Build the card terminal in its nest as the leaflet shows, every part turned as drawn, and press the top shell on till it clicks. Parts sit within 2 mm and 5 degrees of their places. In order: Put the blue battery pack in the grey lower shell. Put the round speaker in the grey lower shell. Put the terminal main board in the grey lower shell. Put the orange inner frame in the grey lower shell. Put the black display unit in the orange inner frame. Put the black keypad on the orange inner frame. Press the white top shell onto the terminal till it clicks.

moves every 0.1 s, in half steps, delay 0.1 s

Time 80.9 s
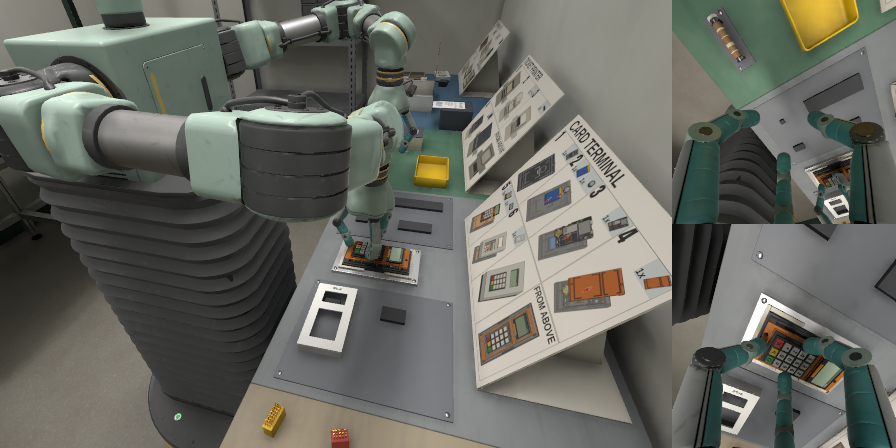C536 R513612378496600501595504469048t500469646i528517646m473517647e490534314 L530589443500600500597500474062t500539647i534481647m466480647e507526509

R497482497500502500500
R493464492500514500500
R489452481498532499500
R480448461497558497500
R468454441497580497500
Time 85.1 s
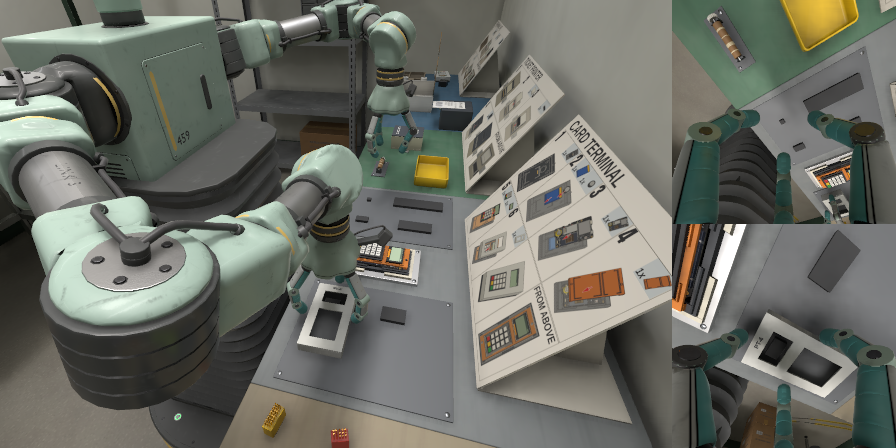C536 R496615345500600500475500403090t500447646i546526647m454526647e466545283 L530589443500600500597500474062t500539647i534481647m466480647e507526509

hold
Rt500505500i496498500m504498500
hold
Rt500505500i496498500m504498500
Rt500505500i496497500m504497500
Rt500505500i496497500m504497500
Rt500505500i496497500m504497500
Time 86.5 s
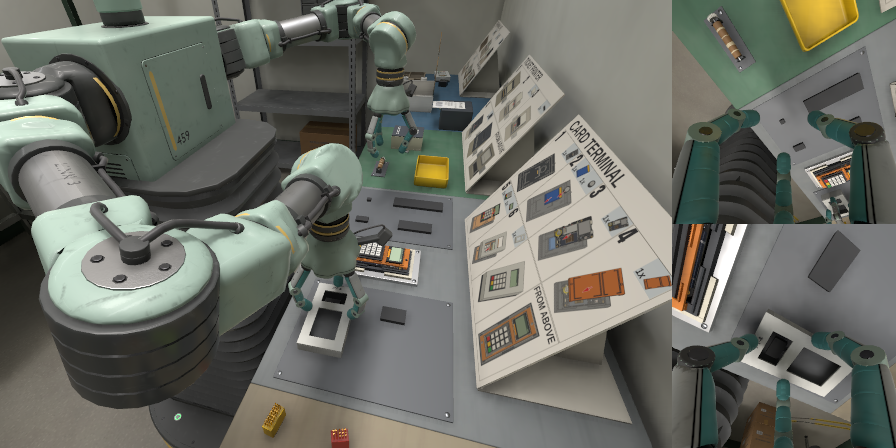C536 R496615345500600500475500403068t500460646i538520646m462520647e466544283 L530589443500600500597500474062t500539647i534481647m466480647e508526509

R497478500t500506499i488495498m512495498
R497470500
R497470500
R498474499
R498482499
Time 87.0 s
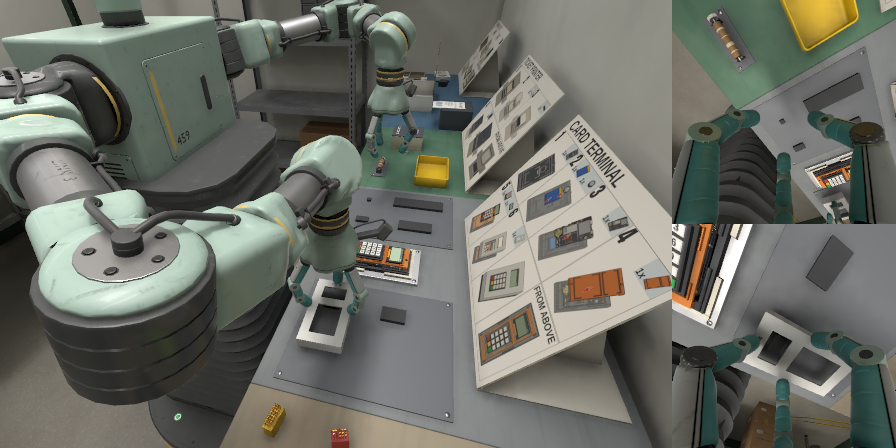C536 R496611345500600500475500403068t500461646i538520646m462520647e466542282 L530589443500600500597500474062t500539647i534481647m466480647e508526509

hold
hold
hold
hold
R499490502500502500500
R500480503500506500500
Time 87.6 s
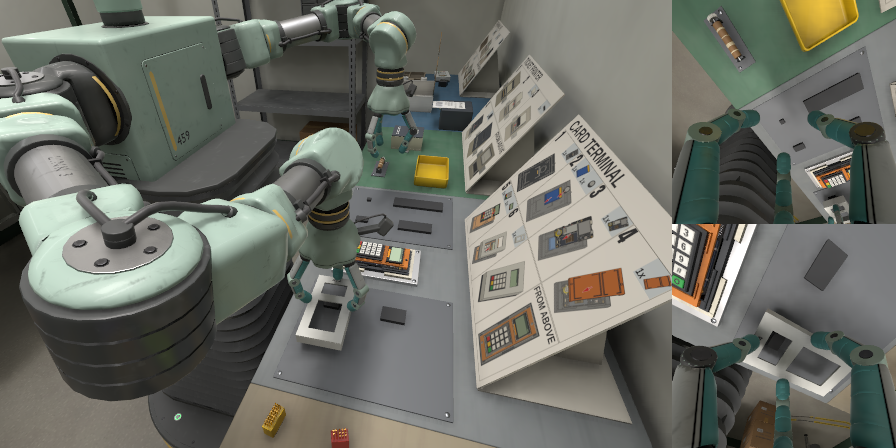C536 R496609345500600500475500403068t500461646i538520646m462520647e466541282 L530589443500600500597500474062t500539647i534481647m466480647e507526509

R508466512500522500500
R520454523500540500500
R537452540500566500500
R551458554500586500500
R560470563498602499500
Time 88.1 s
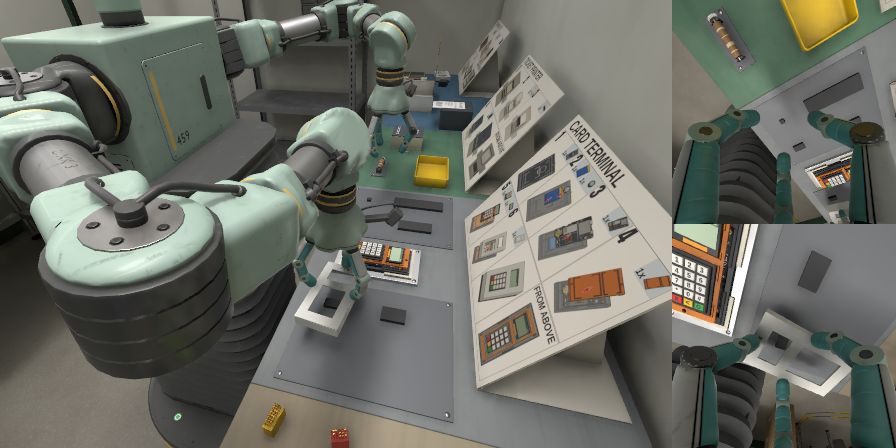C536 R501603350499600500450500413068t500461646i538520646m462520647e471539286 L530589443500600500597500474062t500539647i534481647m466480647e507526509

R563480566498608499500
R563488566500612497500
R561492564501612498500
R560496566501614498500
R561498567500612500500
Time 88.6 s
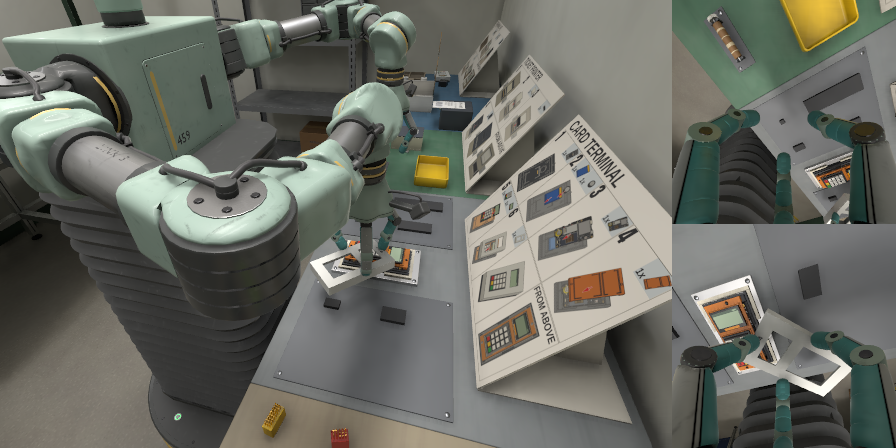C536 R513600362500600500406500466068t500461646i538520646m462520647e481543299 L530589443500600500597500474062t500539647i534481647m466480647e508526509

R565502570500606500500
R564508567500594500500e540538584
R550516553501572498500e529540567
R532524536500550497500e518536548
R516524518500528497500
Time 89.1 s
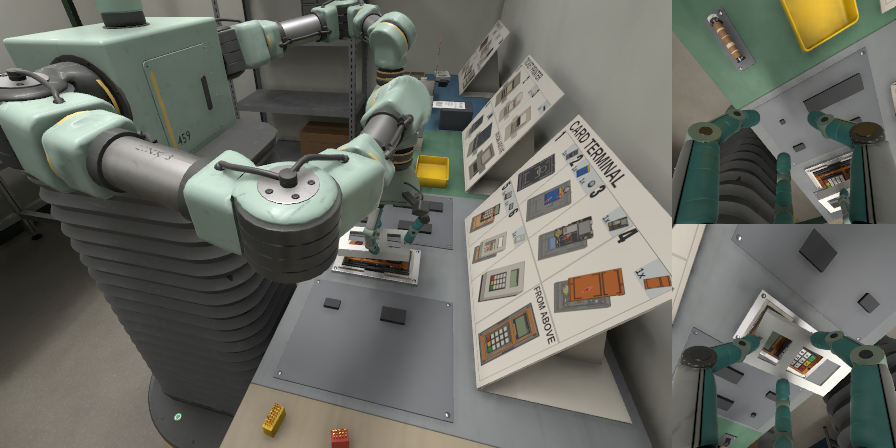C536 R524603373499600500402499522068t500461646i538520646m462520647e488549313 L530589443500600500597500474062t500539647i534481647m466480647e507526509

R507520508
hold
hold
hold
hold
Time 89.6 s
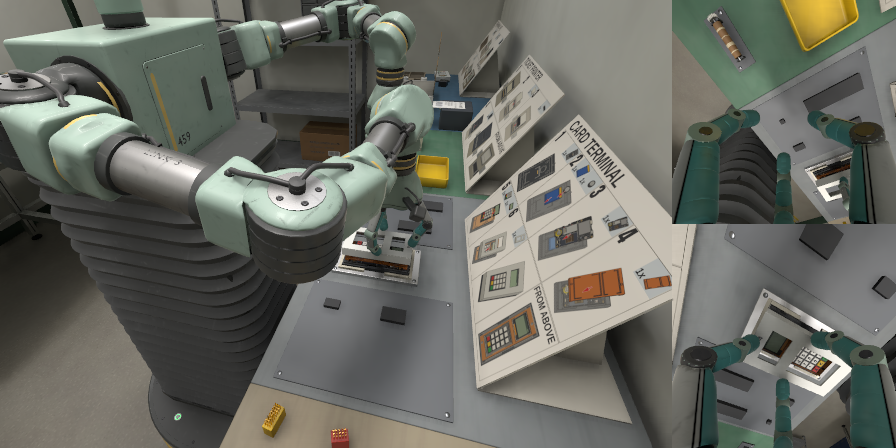C536 R525605374500600500404500528068t500461646i538520646m462520647e488551314 L530589443500600500597500474062t500539647i534481647m466480647e507526509

hold
R497502497
R496508499
R496516499
R496520499500498500500
R497520497
R497518497
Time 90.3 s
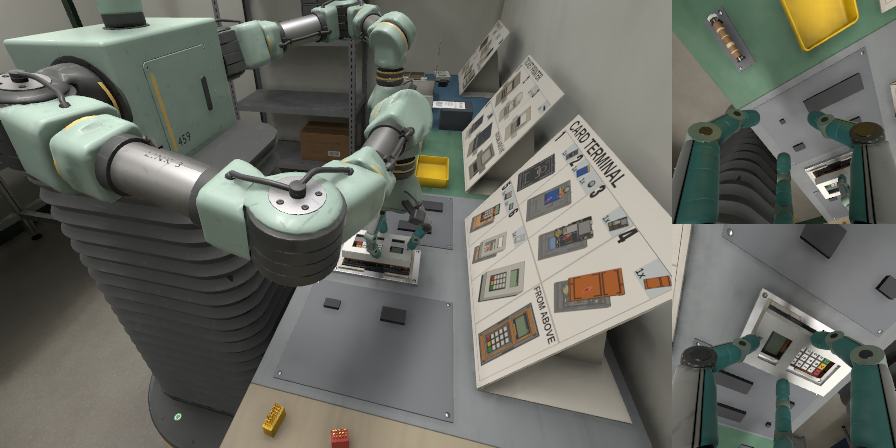C536 R525608374500600500404500527068t500461646i538520646m462520647e488553314 L530589443500600500597500474062t500539647i534481647m466480647e507526509

R498514499
R498512499
R498508499
R497506500
hold
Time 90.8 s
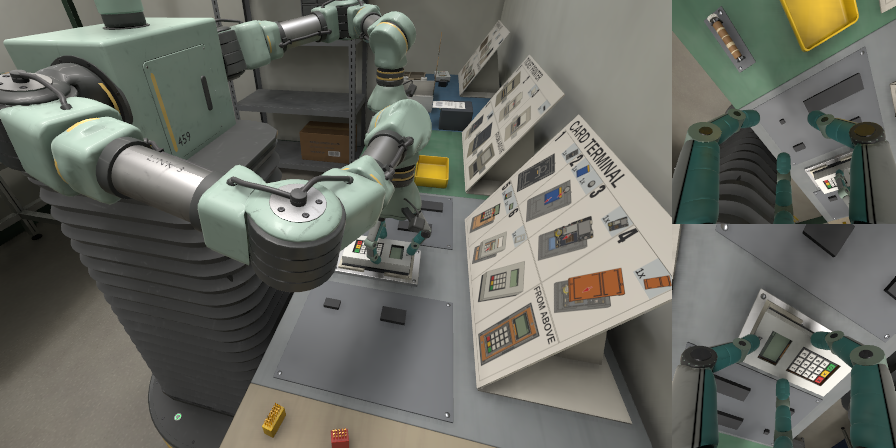C536 R525611374500600500404500527068t500461646i538520646m462520647e487555314 L530589443500600500597500474062t500539647i534481647m466480647e507526509

hold
R497504497
R497508497
R497512497
R497518500
R498522499
R496526499
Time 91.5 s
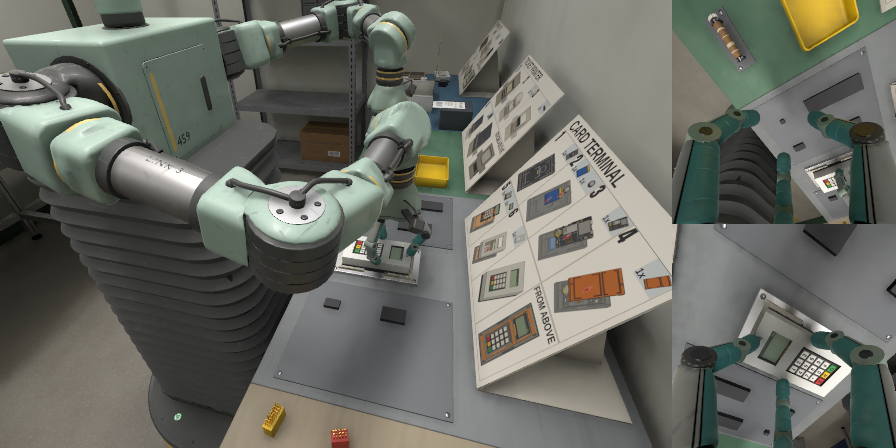C536 R525611374500600500404500527068t500461646i538520646m462520646e487555314 L530589443500600500597500474062t500539647i534481647m466480647e508526509

R497528497
R497526497500500500500
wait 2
R496520499
R496516499
R496510499
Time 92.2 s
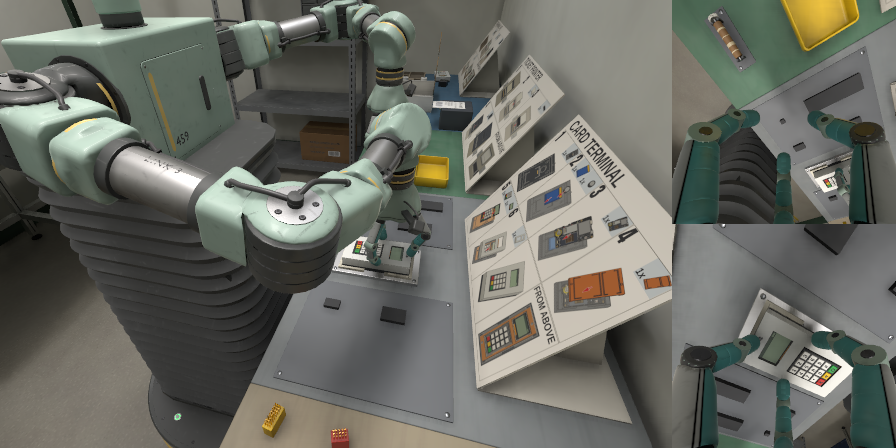C536 R525612374500600500404500527068t500461646i539520646m462521646e487555314 L530589443500600500597500474062t500539647i534481647m466480647e508526509

R496504499
R496500499
R496494499
R496492499
R496490499
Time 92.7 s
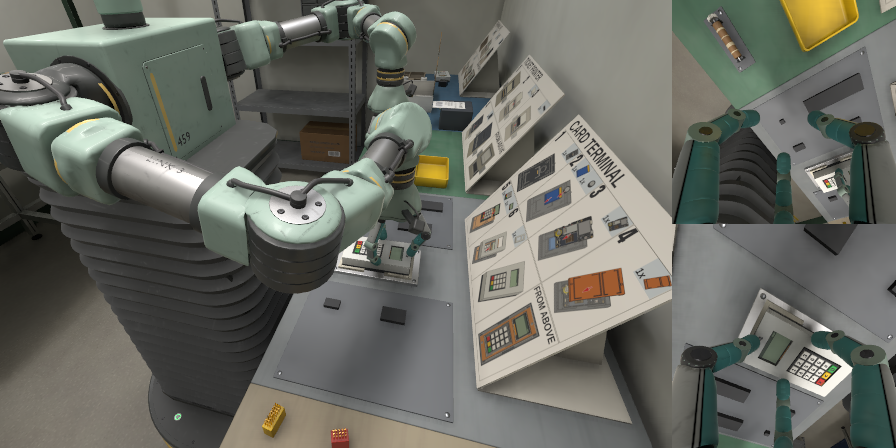C536 R525611374500600500404500527068t500461646i539520646m462520646e487555314 L530589443500600500597500474062t500539647i534481647m466480647e508526509

hold
hold
R497494497
hold
hold
hold
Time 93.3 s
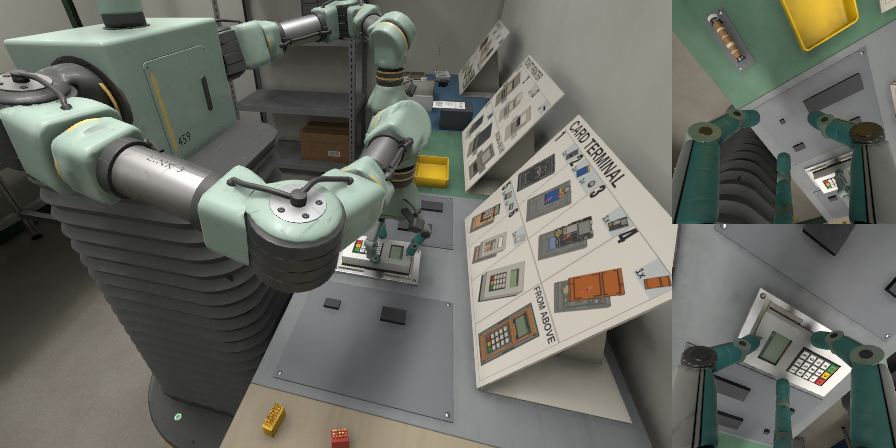C536 R525611374500600500404500527067t500461646i538520646m462520647e487554314 L530589443500600500597500474062t500539647i534481647m466480647e507526509

R498498499
R498500499
R498502499
hold
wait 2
R496498499
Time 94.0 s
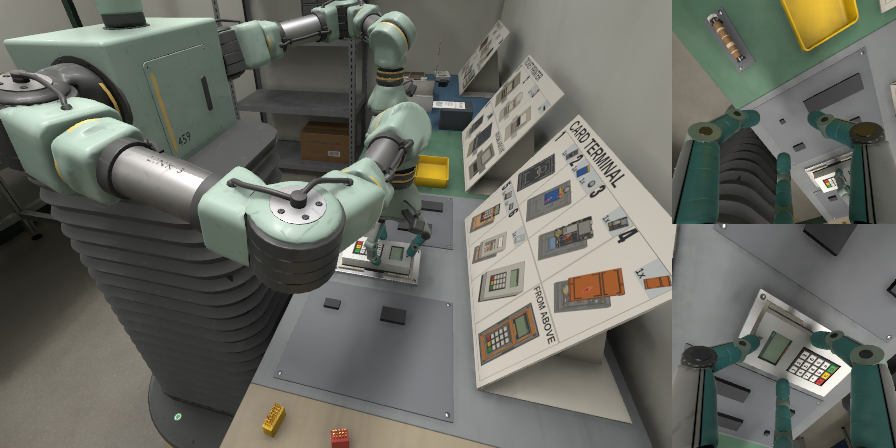C536 R525611374500600500404500527068t500460646i538520646m462520647e487555314 L530589443500600500597500474062t500539647i534481647m466480647e507526509

Rt500502499i492497498m508497498
Rt500496501i499501500m501501500
Rt500491500i503504500m496504500
Rt500490500i504505500m495505500
Rt500491500i505505500m495506500
Rt500497500i503502500m497502500
R498498499m499501500
Rt500501500
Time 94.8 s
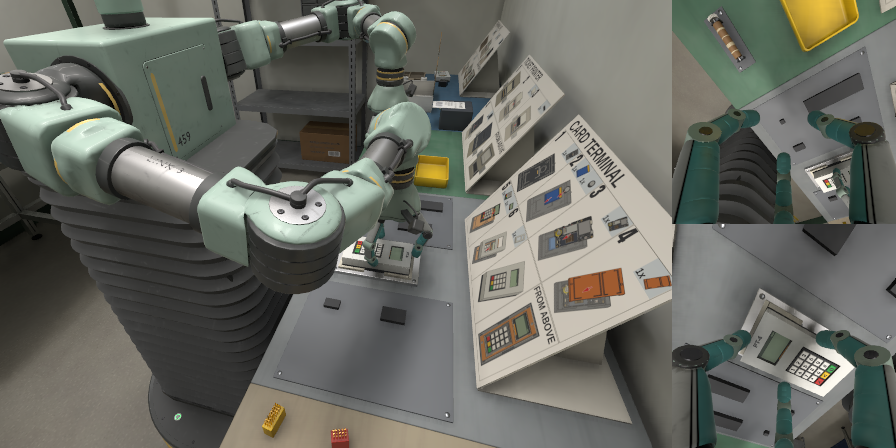C536 R525611374500600500404500527083t500450646i543525646m457525647e487555314 L530589443500600500597500474062t500539647i534481647m466480647e507526509

R498492499
R497482497
R494460495
R487440487
R469418465
R449404439
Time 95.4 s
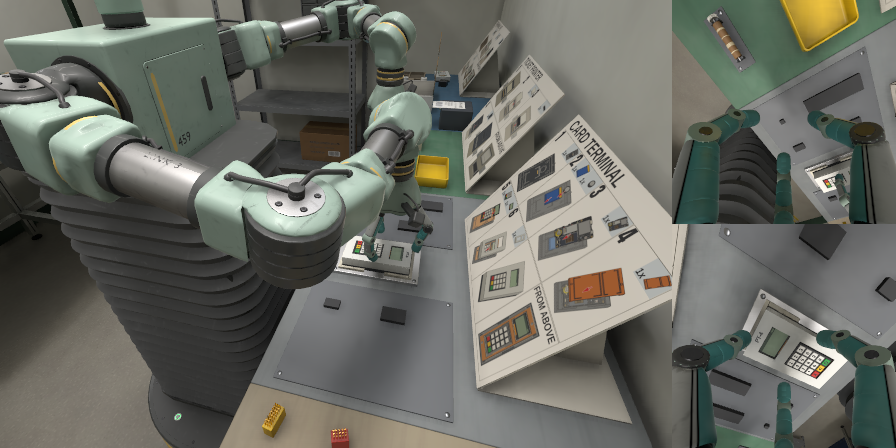C536 R523605373500600500404500527082t500451646i543525646m457525647e487550312 L530589443500600500597500474062t500539647i534481647m466480647e507526509

R426404413
R413412397
R413428397
R420444405e436472410
R438460427
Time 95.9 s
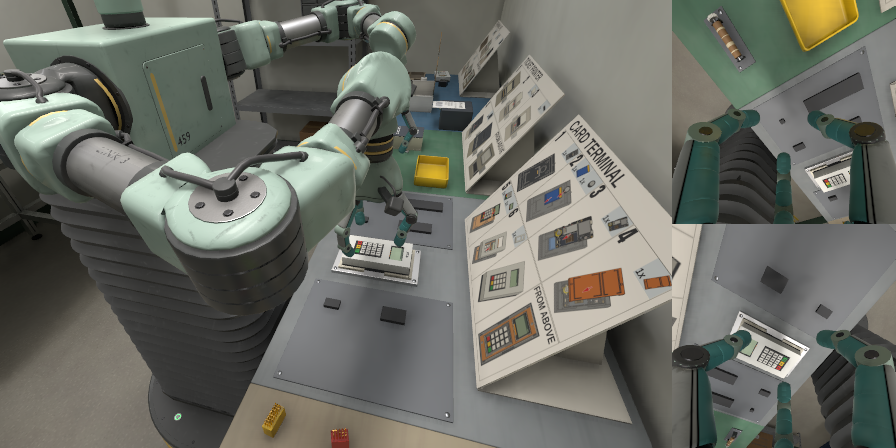C536 R510590356501600500404501527082t500451646i543525646m458525647e477541294 L530589443500600500597500474062t500539647i534481647m466480647e507526509

R453474447
R471484466
R481490479
hold
R492496494
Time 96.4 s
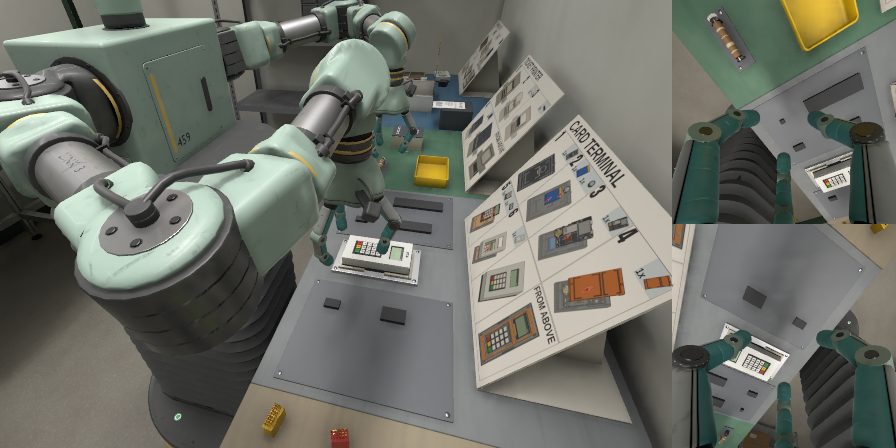C536 R504586349500600500404500527082t500451646i543525646m458525647e472539288 L530589443500600500597500474062t500539647i534481647m466480647e507526509

hold
hold
hold
hold
hold
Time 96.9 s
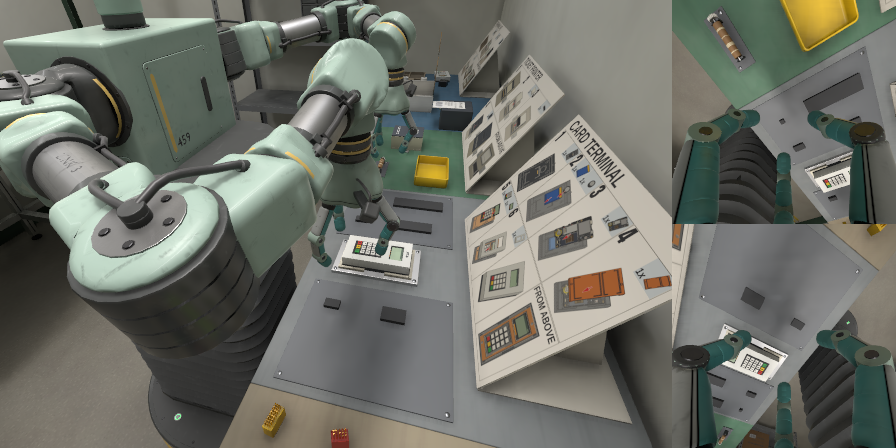C536 R503586349500600500404500527082t500451646i543525646m458525647e471539287 L530589443500600500597500474062t500539647i534481647m466480647e507526509

hold
hold
hold
hold
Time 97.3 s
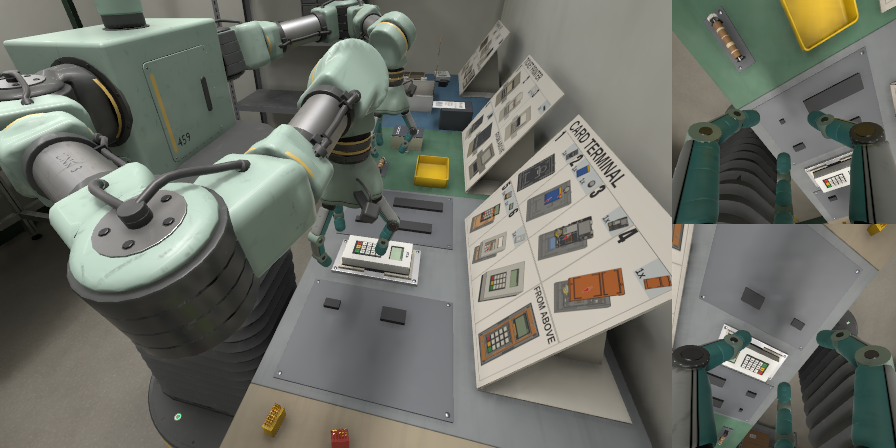C536 R503586349500600500404500527082t500451646i543525646m458525647e471539287 L530589443500600500597500474062t500539647i534481647m466480647e507526509

hold
hold
hold
hold
hold
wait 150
done
